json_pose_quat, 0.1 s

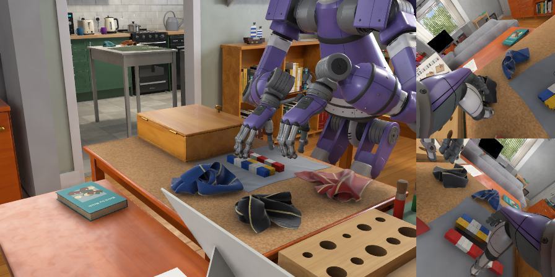R 399 30 830, 0 0 -100, 100 9 0, 96, tips 15 -12 123, 21 106 124, 4 106 125, -12 107 122. L 460 233 901, 0 0 -100, -100 0 0, 34, tips 15 -22 124, 21 -72 126, 4 -71 125, -13 -72 121. Base. Camera 1189 924 1239, -54 -79 -30, -83 56 -1
{"right": {"position": [0.399, 0.030, 0.830], "rotation": [0.000, 0.676, 0.737, 0.000], "gripper": 0.096, "thumb": [0.015, -0.012, 0.123], "index": [0.021, 0.106, 0.124], "middle": [0.004, 0.106, 0.125], "ring": [-0.012, 0.107, 0.122]}, "left": {"position": [0.460, 0.233, 0.901], "rotation": [0.002, 0.707, -0.707, 0.000], "gripper": 0.034, "thumb": [0.015, -0.022, 0.124], "index": [0.021, -0.072, 0.126], "middle": [0.004, -0.071, 0.125], "ring": [-0.013, -0.072, 0.121]}, "base": [0.000, 0.000, 0.000]}

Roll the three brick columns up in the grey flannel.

{"right": {"position": [0.405, 0.030, 0.830], "rotation": [0.000, 0.683, 0.730, 0.000], "index": [0.021, 0.105, 0.124], "middle": [0.004, 0.107, 0.125]}, "left": {"position": [0.461, 0.233, 0.901], "gripper": 0.035, "middle": [0.004, -0.072, 0.125], "ring": [-0.012, -0.071, 0.121]}}
